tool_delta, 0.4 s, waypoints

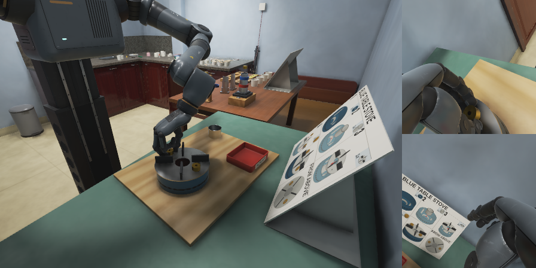R 69 -133 502, 0 100 0, 83 0 -56, 96, tips 17 -13 122, 29 106 123, 6 107 125, -18 107 121. L -103 340 529, 0 100 1, 89 0 46, 20, tips 17 -27 124, 25 -64 125, 6 -63 125, -13 -40 67. Camera 424, 0 47 88, 100 1 0

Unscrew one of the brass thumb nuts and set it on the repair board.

R501500500 L501501501500500428481t502479493i499509497m500509496r500500495
